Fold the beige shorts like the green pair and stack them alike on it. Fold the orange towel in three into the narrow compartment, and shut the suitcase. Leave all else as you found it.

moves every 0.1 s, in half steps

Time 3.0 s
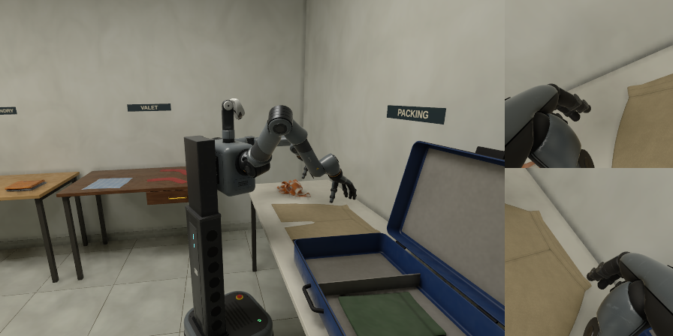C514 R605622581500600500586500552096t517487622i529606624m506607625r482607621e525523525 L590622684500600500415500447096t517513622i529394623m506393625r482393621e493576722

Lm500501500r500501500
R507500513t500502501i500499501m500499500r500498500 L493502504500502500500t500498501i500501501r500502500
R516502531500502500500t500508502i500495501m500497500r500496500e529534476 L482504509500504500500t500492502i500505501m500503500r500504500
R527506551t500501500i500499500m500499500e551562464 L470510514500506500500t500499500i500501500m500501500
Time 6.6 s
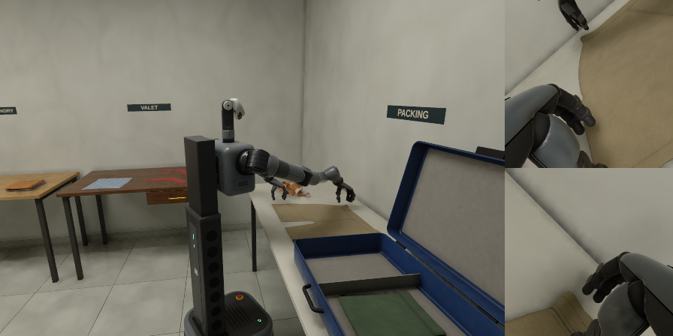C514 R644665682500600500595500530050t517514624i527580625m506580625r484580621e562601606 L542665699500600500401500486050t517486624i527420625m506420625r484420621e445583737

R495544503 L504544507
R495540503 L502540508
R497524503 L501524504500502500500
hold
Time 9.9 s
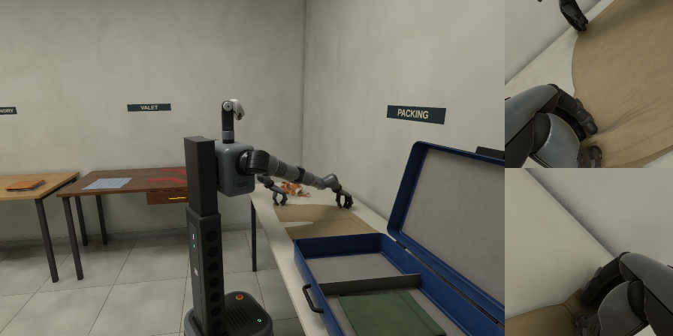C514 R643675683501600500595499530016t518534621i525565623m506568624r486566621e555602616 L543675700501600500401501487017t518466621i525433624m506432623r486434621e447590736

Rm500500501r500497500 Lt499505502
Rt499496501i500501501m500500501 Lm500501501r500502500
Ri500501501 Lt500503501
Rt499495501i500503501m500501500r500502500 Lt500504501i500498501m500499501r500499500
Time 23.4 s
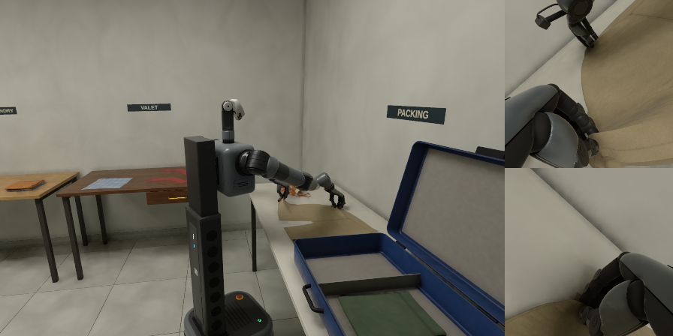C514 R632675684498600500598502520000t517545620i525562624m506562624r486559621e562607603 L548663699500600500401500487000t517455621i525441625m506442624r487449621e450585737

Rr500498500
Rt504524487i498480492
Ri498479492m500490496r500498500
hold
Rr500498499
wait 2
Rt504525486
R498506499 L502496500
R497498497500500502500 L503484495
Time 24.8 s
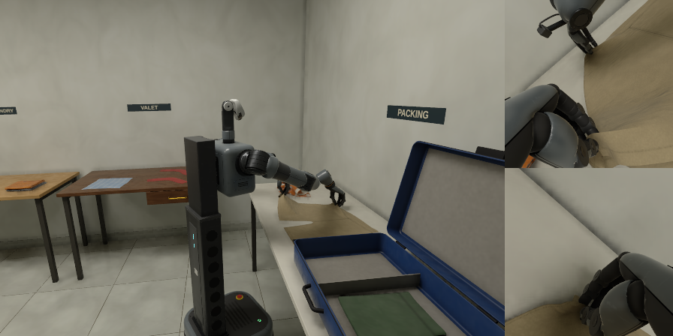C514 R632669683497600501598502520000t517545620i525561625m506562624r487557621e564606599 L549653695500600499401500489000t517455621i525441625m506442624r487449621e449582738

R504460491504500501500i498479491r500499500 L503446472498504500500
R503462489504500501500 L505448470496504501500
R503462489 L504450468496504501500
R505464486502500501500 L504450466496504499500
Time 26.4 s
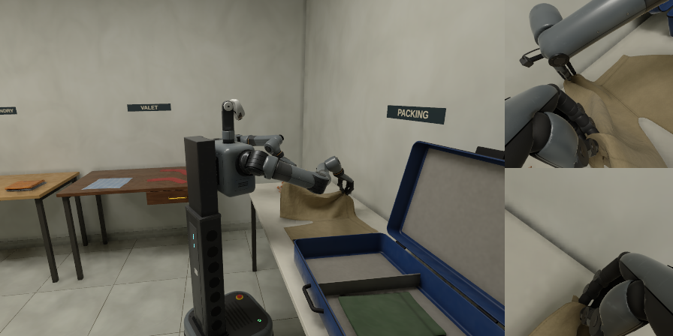C514 R637643664496599512598502521000t517545620i525561625m506562624r487557621e573600572 L554618656500600491400500501000t517455621i525441625m506442624r487449621e473575734

R506482467502500501500 L508480442498504500500
R508484465504500501500 L508484442498504499500
R508484465 L508486442498504499500
R508486465502500501500e499490465 L508488440496504501500
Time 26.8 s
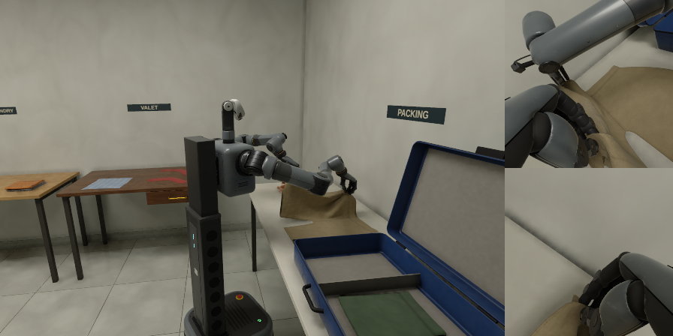C514 R638639656495599514598502521000t517545620i525561625m506562624r487557621e573599565 L555615644500599489400500504000t517455621i525441625m506442624r487449621e484574729

R507486463502500501500e499486463 L508490440
R509488463504500501500 L508490440498504499500
R507490463 L507492438498504499500
R507492461502500501500 L509492438496504499500
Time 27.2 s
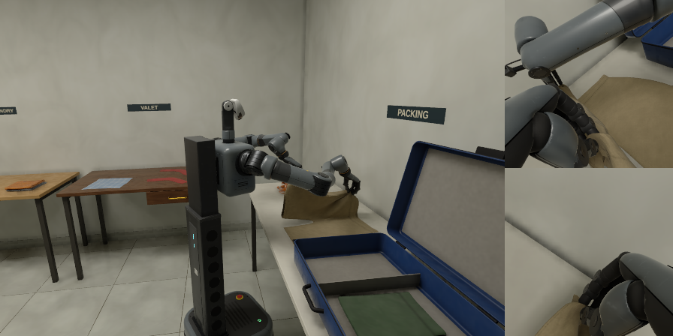C514 R640637649495598517598502521000t517545620i525561625m506562624r487557621e572597557 L557613630499599487400500506000t517455621i525441625m506442624r487449621e494574722

R507492463504500501500 L509496440
R507498461 L509498440498504500500
R505500462502498500500 L507502438498504500500
R505502462502498501500 L507504438496504499500
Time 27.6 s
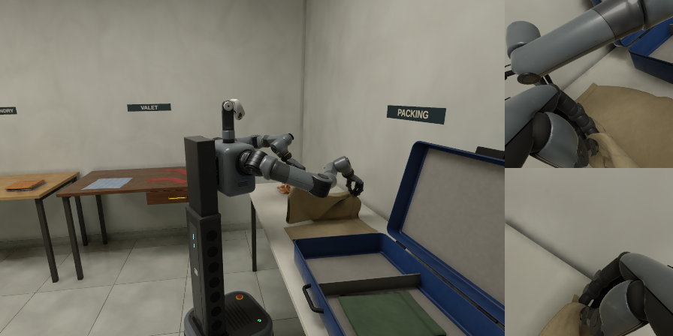C514 R641637640494598519598501522000t517545620i525561625m506562624r487557621e571596550 L559613617498599486400500509000t517455621i525441625m506442624r487449621e503573713

R505500462504500501500 L508506440496504499500
R505502462 L508510440498504499500
R505502462502500501500 L508512440498504499500
R505504462504500501500 L508514440496504501500
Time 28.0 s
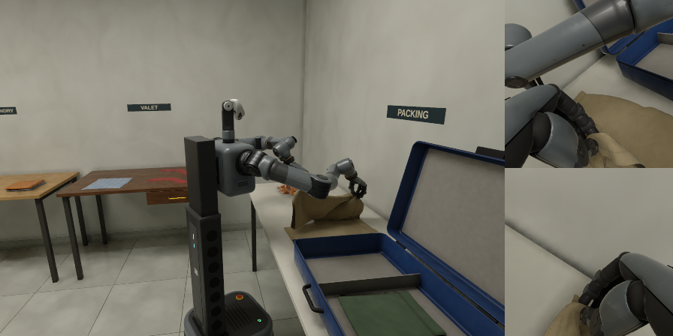C514 R642637632494597522598502521000t517545620i525561625m506562624r487556621e568595543 L560616604498599484401500512000t517455621i525441625m506442624r487449621e510574703

R505506462504500501500 L510514442496504501500
R505506464 L508518442498504499500
R505508464502500501500e489488472 L506520443498504499500
R505512464504500501500e489488472 L507524445496504499500
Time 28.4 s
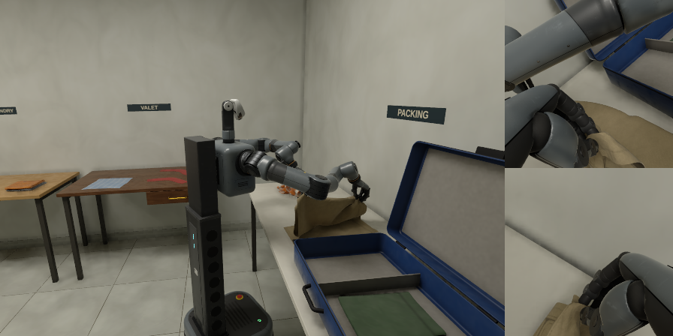C514 R643639624493597524598502521000t517545620i525561625m506562624r487557621e566594536 L562620592497598482401500515000t517455621i525441625m506442624r487449621e516575693

R505514464504500501500 L507528447496504499500
R503518464 L508530449496504501500
R504518468504500501500 L508532449496504501500
R504520468504500501500 L506536451496504499500e509522461
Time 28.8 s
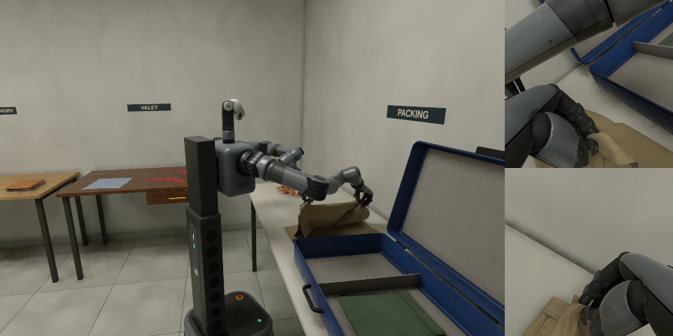C514 R644643617493596527598501521000t516545620i525561625m506562624r487557621e563592531 L564627580496598480402500518000t517455621i525441625m506442624r487449621e519579684

R504522468504500501500 L505538453496504499500e506528459
R503524470 L505540455496504501500
R503526470504500499500 L506544457498504500500e506506459
R503528472504500501500 L504548460498506499500e509480461
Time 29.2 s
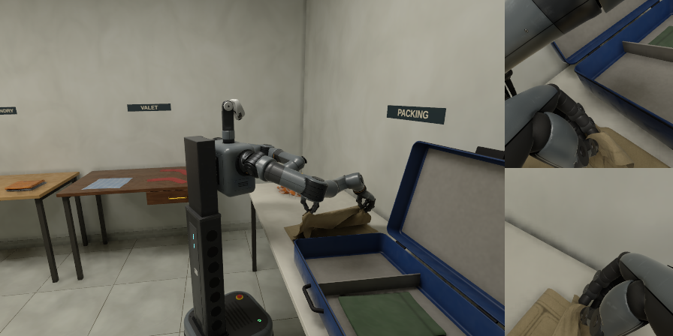C514 R645648610492595530598501522000t516545620i525561625m506562624r487557621e560593527 L565636571495598478402500521000t517455621i525441625m506442624r487449621e520583675

R504530474504500501500 L503550462496506499500e507486461
R503532481504500501500 L503550470496504501500e500518469
R502532485504500501500 L502550477496504501500
R501534487504500501500 L501554481494506501500
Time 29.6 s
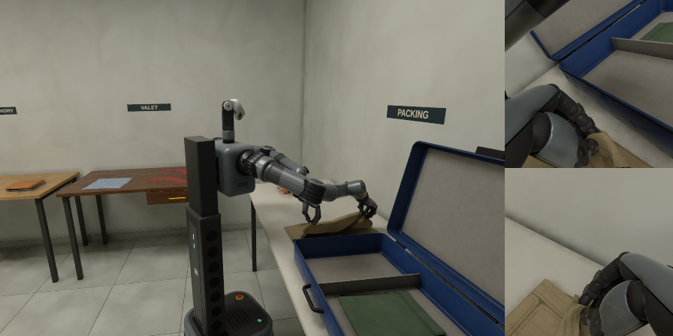C514 R645655606491594533598501522000t516545620i525560624m506562624r487557621e558594526 L566648564494597476403500524000t517455621i525441625m506442624r487449621e520584668

R499534490 L501556481
R499534490504500501500t505526486 L500556485496504501500
R502532491 L499552488496506499500
R501526496504500499500r500499500 L498544492
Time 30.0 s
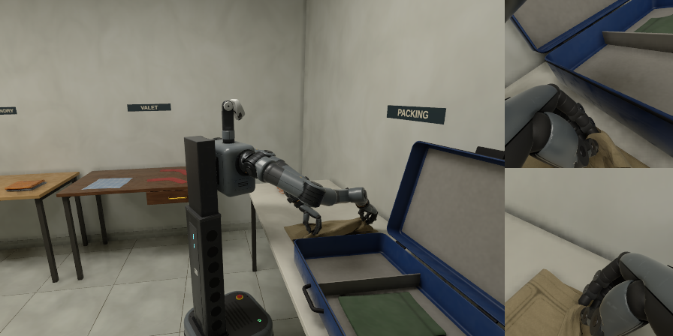C514 R646662604491593535598501522000t516545620i525560624m506562624r487556621e557597526 L566659561493596474404500528000t517455621i525441625m506442624r487449621e519590664

R500520498m500489496 L497534497498502500500
R500510500 L500518500
hold
hold
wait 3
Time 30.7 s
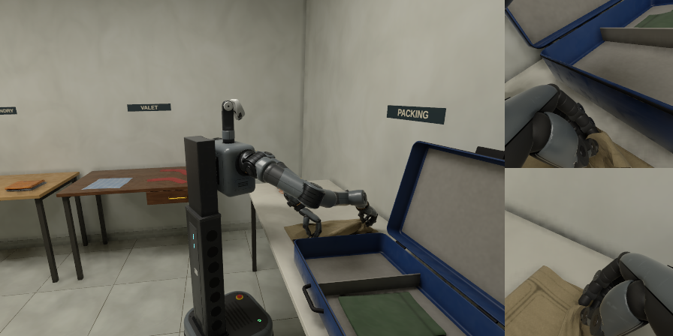C514 R646664604491593536598501522000t516545620i525560624m506561624r487556621e557599526 L566663561492596473404500528000t517455621i525441625m506442624r487449621e518593663

L498498500
R499494504 L496490509
R499486511 L496480517502500500500
R498480517 L496472526502498500500
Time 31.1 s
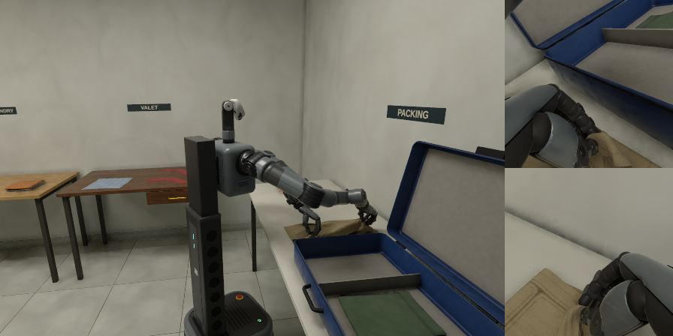C514 R645663605491593536598501522000t516545620i525560624m506561624r487556621e557598526 L566660564493596474404500528000t517455621i525441625m506442624r487449621e519591665

R497478519 L496466532504496499500
R495476522 L495462536504496499500
R495476522i498479491 L493462539504496499500
R496476524 L494462541504496499500e501480535
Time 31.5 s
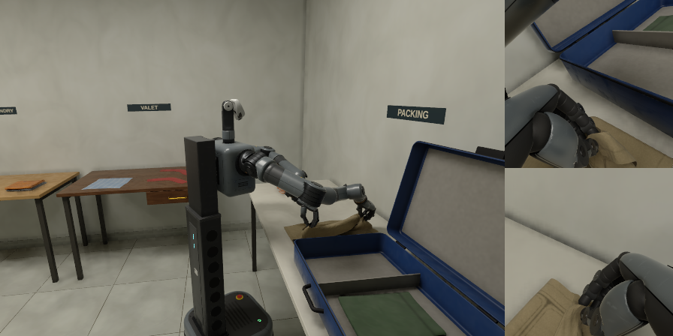C514 R645658610491593536598501522000t516545620i525560624m506561624r487556621e558598527 L565652571495597476403501524000t517455621i525441625m506442624r487449621e520586673

R495476522 L494462541506496499500e499480535
R496476524 L496460540506496500500
R496478524 L496460540506496500500
R496480524 L494462541506494500500
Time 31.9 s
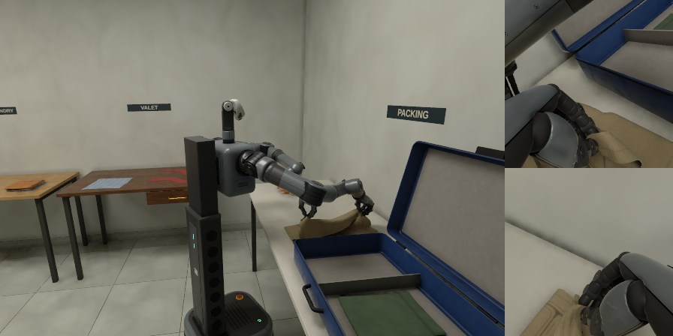C514 R644653615491593536598501522000t516545620i525560625m506561624r487556621e559597528 L564644580496598480402500521000t517455621i525441625m506442624r487449621e519581680

R496480524 L494462541506494499500
R496480524 L494464541506494499500
R496482524 L494464541506494500500
R496482524 L494464541506494500500
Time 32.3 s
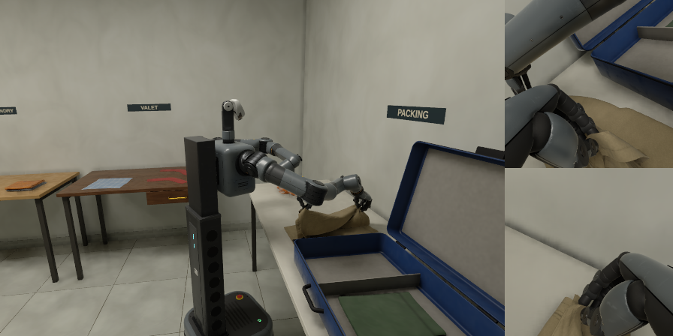C514 R643649620491593536598501522000t516545620i525560625m506561624r487556621e561597531 L563636589498599484401500516000t517455621i525441625m506442624r487449621e518575687

R496482524 L494464541506494500500
R496482524 L494462543506494500500
R496484524 L496460542506494500500
R496484524e509494512 L496458542508494498500
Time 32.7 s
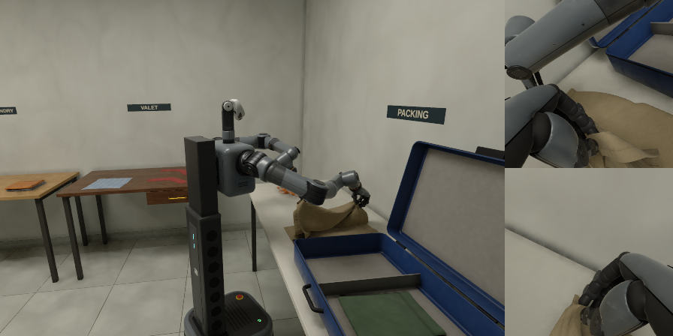C514 R642645625491593536598501522000t516545620i525560625m506561624r487556621e562598533 L562628598499599489401500512000t517455621i525441625m506442624r487449621e516569693

R496484526 L494456543508494498500
R496484524 L492458541508492500500e487476522
R496486524 L494460543508492500500
R496488526 L495466545508492500500
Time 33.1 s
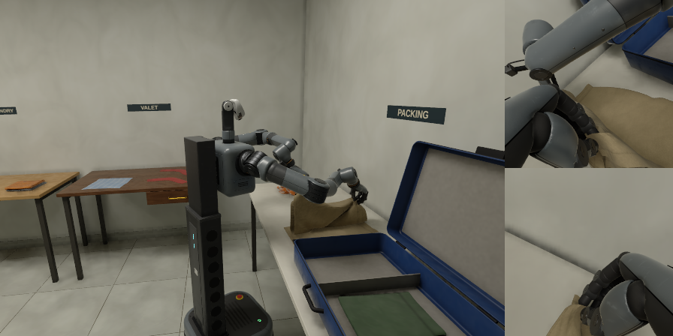C514 R642642630491593536598501522000t516545620i525560625m506561624r487556621e564597536 L561619608500600494400501506000t517455621i525441625m506442624r487449621e513563699

R495490528 L495470545508492500500
R495494530 L493480545509492502500
R495498530 L493490547509492502500
R494506533 L493500545508492500500
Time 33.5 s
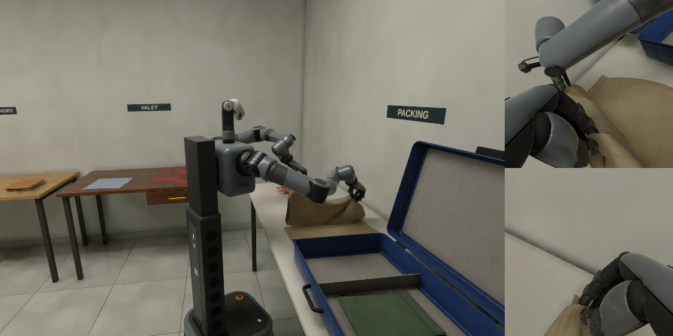C514 R641642637491593536598501522000t516545620i525560625m506561624r487556621e566599540 L560615618500600500400500500000t517455621i525441625m506442624r487449621e509559704

R494514533 L492506543508492500500
R495518530 L493510539506494500500
R496516526 L495512530506496500500
R498510515 L498508517
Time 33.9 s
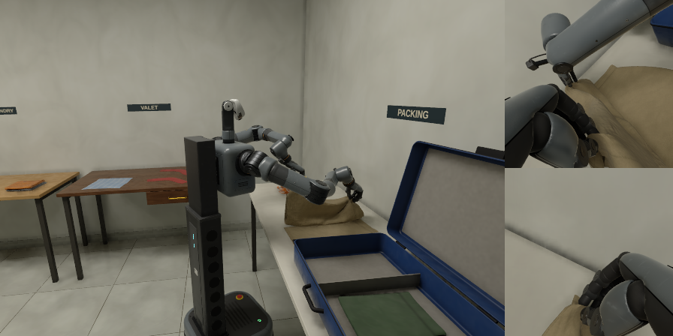C514 R640645643491593536598501522000t516545620i525560625m506561624r487556621e567602545 L559617626500600505400500496000t517455621i525441625m506442624r487449621e506558708

hold
hold
hold
hold
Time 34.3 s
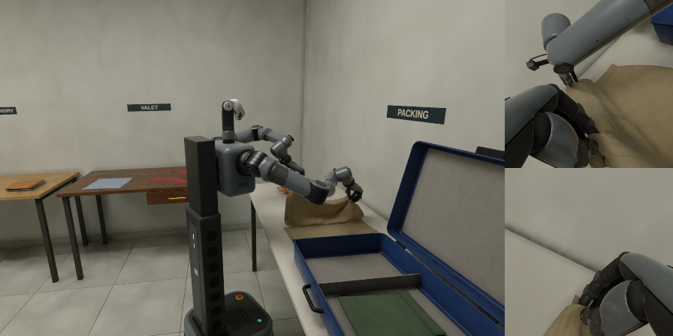C514 R640645643491593536598501522000t516545620i525560625m506561624r487556621e567602546 L559617626500600505400500496000t517455621i525441625m506442624r487449621e506558708

hold
hold
hold
hold
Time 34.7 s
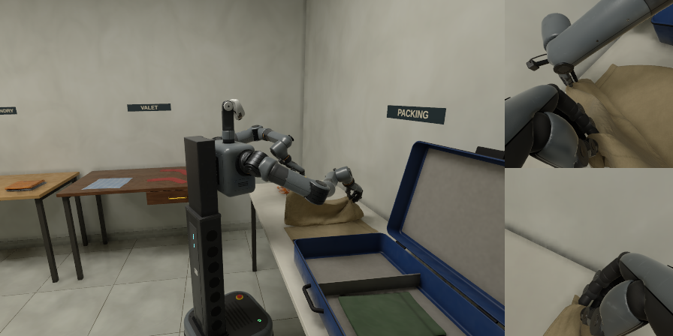C514 R640645643491593536598501522000t516545620i525560625m506561624r487556621e567602546 L559617626500600505400500496000t517455621i525441625m506442624r487449621e506558708

hold
hold
hold
hold
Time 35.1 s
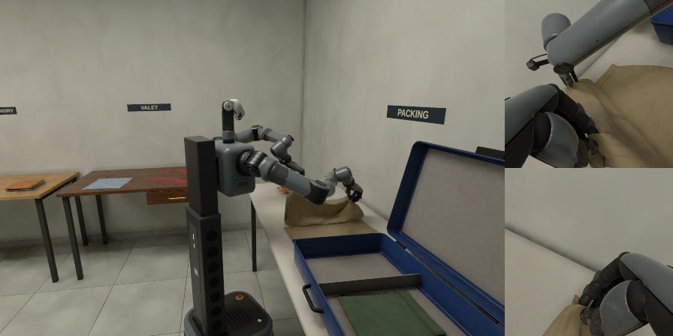C514 R640646643491593536598501522000t516545620i525560625m506561624r487556621e567602546 L559617626500600505400500496000t517455621i525441625m506442624r487449621e506558708

hold
hold
hold
hold
hold
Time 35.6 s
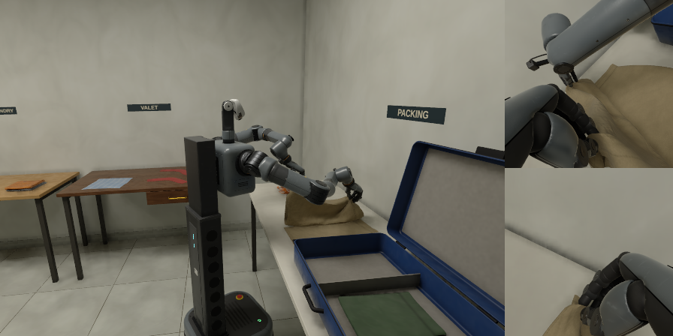C514 R640645643491593536598501522000t516545620i525560625m506561624r487556621e567602546 L559617626500600505400500496000t517455621i525441625m506442624r487449621e506558708

hold
hold
hold
hold
R498506507 L498508509
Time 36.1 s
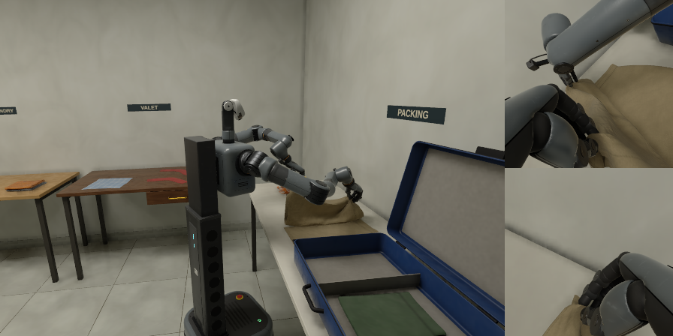C514 R640646643491593536598501522000t516545620i525560625m506561624r487556621e567602546 L559618626500600505400500496000t517455621i525441625m506442624r487449621e506558708

R497512513 L496518516
R497518519 L495526520
R497520519 L495530520
R497520513 L498532515
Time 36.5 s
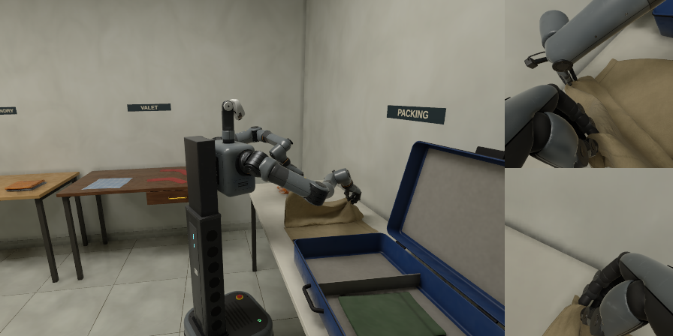C514 R639650647491593536598501522000t516545620i525560625m506561624r487556621e567605549 L558623630500600505400500496000t517455621i525441625m506442624r487449621e504560711

R500518506 L498532507
R501516496 L499530494
R501514487502500500500 L500526484
R502510477504500501500 L503524472498502500500
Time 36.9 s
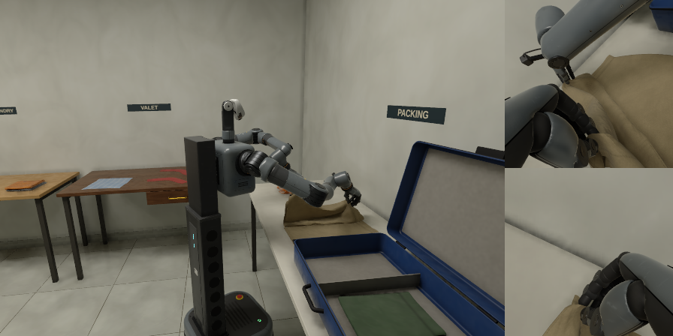C514 R639653646491593537598501522000t516545620i525560625m506561624r487556621e566606549 L558630629500600505400500496000t517455621i525441625m506442624r487449621e505563710

R505508470 L505522464
R506508467504500501500 L504520460498504500500
R505508470 L504520458
R503510472502500501500e495492479 L505522462498504499500
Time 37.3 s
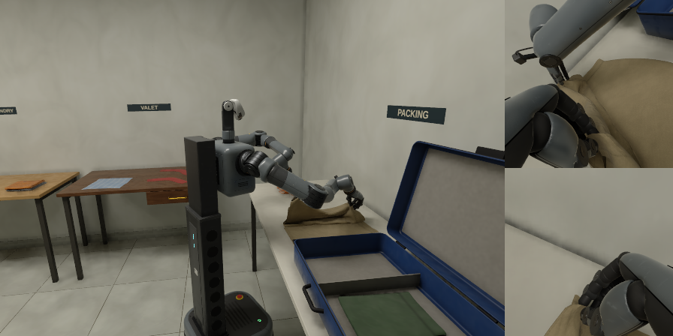C514 R641655639491592539598501522000t516545620i525560625m506561624r487556621e565606544 L559635620500600504400500499000t517455621i525441625m506442624r487449621e510566704

R504510474 L503522464
R502510477502500500500 L504522468498502499500
R503510479 L504522468498502500500
R503510479502500501500 L502524467496504501500
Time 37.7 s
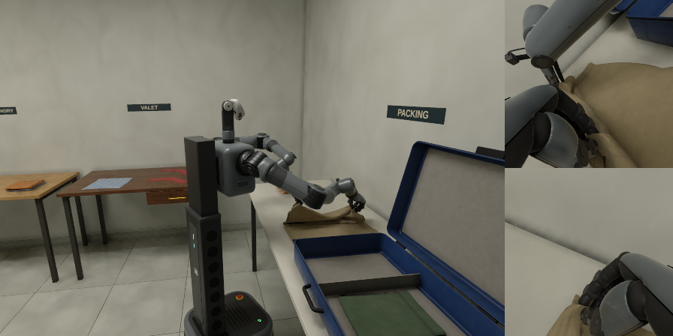C514 R641657634491591540598501522000t516545620i525560625m506561624r487556621e563605540 L560640612500600502400500501000t517455621i525441625m506442624r487449621e514569698

R505508478 L504524466
R502510477 L504522468498504499500e511524479
R503510479502500500500 L504522468498504499500
R501510479 L504522468496504501500
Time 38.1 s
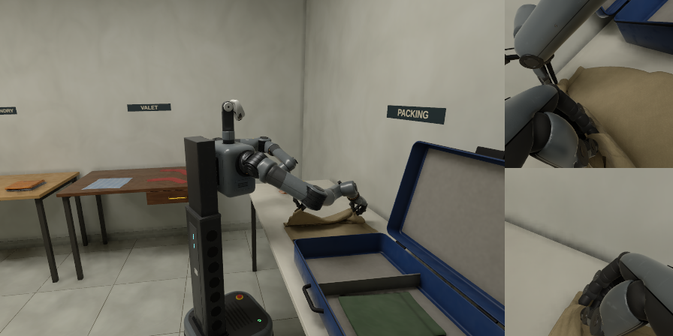C514 R642659629490590542598501522000t516545620i525560625m506561624r487556621e562605537 L561645605500600501400500504000t517455621i525441625m506442624r487449621e516574692

R503510479502500501500 L504522466496502501500
R503512479 L504524466496502499500
R503510481502500500500 L504524468496504499500
R501510481502500500500 L504522468
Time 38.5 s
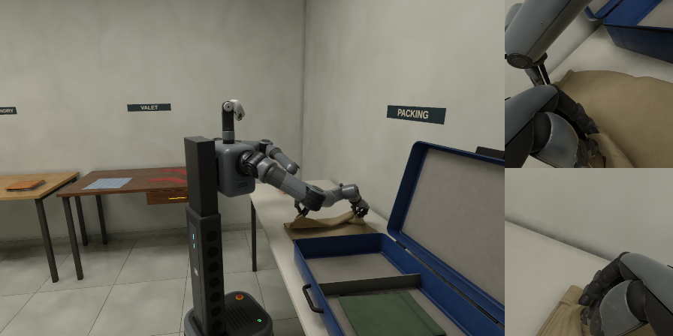C514 R642662625490590543598501522000t516545620i525560625m506561624r487556621e561605535 L562650598500600498400500506000t517455621i525441625m506442624r487449621e518578687

R501510481 L504522468496502499500
R503510481502500501500 L502522467496504499500
R503510481 L504522468496504501500
R503510481 L504524468496504501500
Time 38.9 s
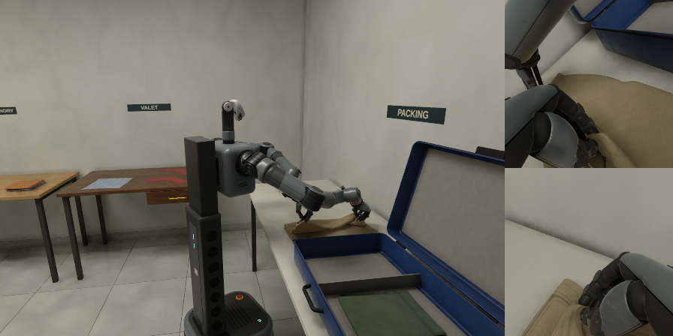C514 R643664621489589544598501522000t516545620i525560625m506561624r487556621e560604533 L563655591499600495400499508000t517455621i525441625m506442624r487449621e519581681

R501510481 L504524468496502499500
R502512483 L504522468496502499500
R502512483502500500500 L504522468496504499500
R502510483 L504524468496504499500
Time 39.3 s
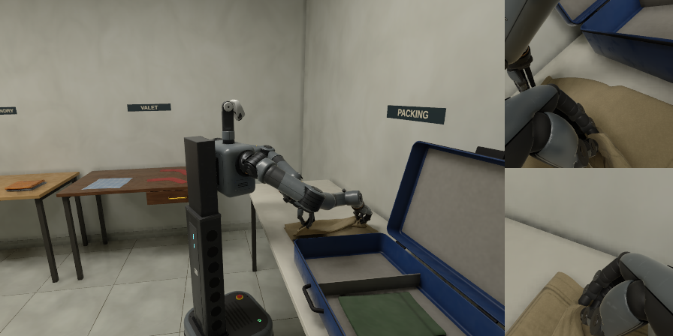C514 R644666617490589545598501522000t516545620i525560625m506561624r487556621e559604531 L564660584499600493401500511000t517455621i525441625m506442624r487449621e520585675

R502510483 L504524468494504501500
R502512483e499490496 L504522468494504501500
R502512485e499490496 L504522468494504500500e496524476
R503508487e499496496 L502522468
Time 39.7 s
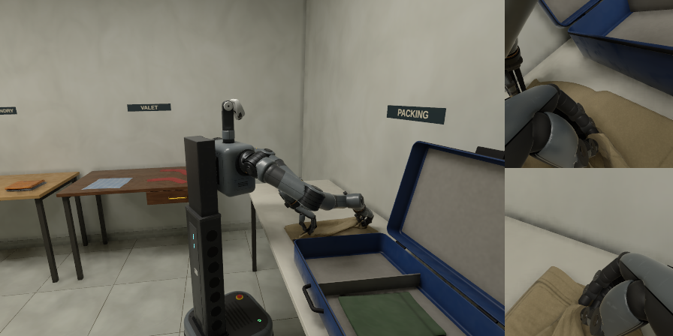C514 R644669613490589545598501522000t516545620i525560625m506561624r487556621e558603530 L565665577498599489401500513000t517455621i525441625m506442624r487449621e519589670

R499510488500500502500 L503520472496502499500
R499508490 L502516477496502499500
R500508492 L501512481496502501500e493522489
R501504496 L502506491e493520498
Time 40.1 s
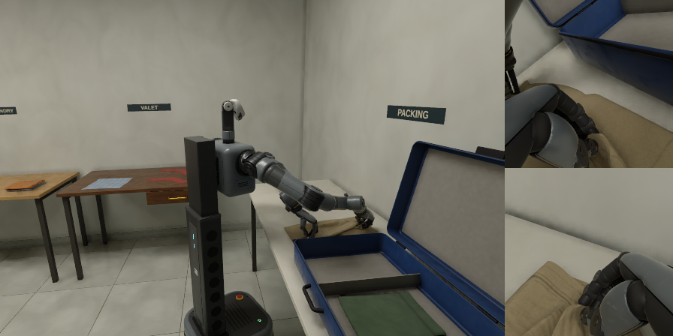C514 R644670611489589545598501521000t516545620i525560625m506561624r487556621e558603530 L565669572497599486401499515000t517455621i525441625m506442624r487449621e518594666

hold
L500500500
hold
hold
Le497508503
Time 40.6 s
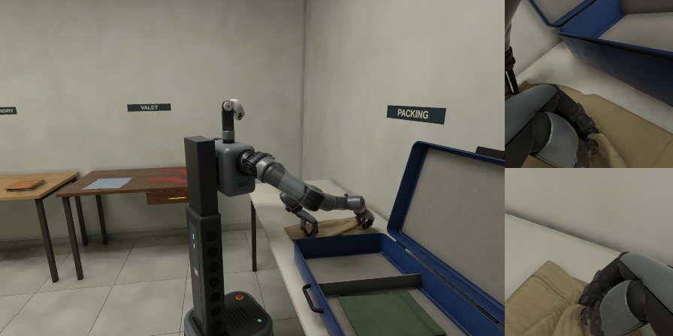C514 R644670611489589545598501521000t516545620i525560625m506561624r487556621e558603530 L566669572498599486401500515000t517455621i525441625m506442624r487449621e518595665

Le492522508
Le488532509
R500500498502500500500 L500500498e489530505
R500498494509500502500 L500500494500502498500e494516500
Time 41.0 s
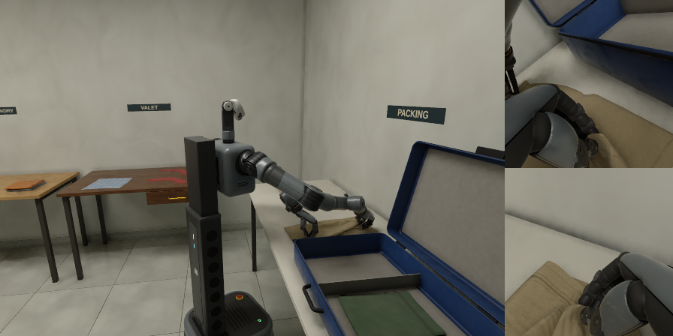C514 R644670611489588546598501522000t516545620i525560625m506561624r487556621e558603530 L566669572498599486401500515000t517455621i525441625m506442624r487449621e516600667

R501498489513500503500 L501500489500504498500
R504496484517500504500 L501498487498506500500
R504498483520500505500 L502498485498506500500
R503496481522500505500 L502498483498508500500
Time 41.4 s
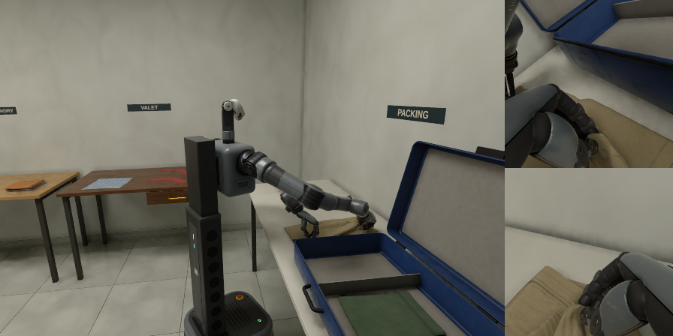C514 R645670608486581558598501522000t516545620i525560625m506561624r487556621e557601528 L566669569497599486402500519000t517455621i525441625m506442624r487449621e516601665

R504496483522500505500 L501498481498508500500
R504496483522500505500 L502498483500506500500
R502496485520500505500 L500498485500506500500
R503496487517500504500 L501498487498506500500
